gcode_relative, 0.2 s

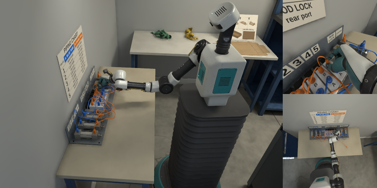R 686 -314 934, 63 20 -75, 31 -95 0, 1, tips 15 36 125, 19 58 126, 7 46 62, -10 43 56, -22 42 51. Base. Camera 467 962 1864, -6 -79 -61, -100 6 2

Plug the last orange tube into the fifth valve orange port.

G91 G1 X-0.3 Y0.9 Z-6.4 A0.0 B0.0 C0.0 S0.0
M100 (thumb) 0.6 8.2 -6.0
M100 (index) 1.4 -8.5 -6.7
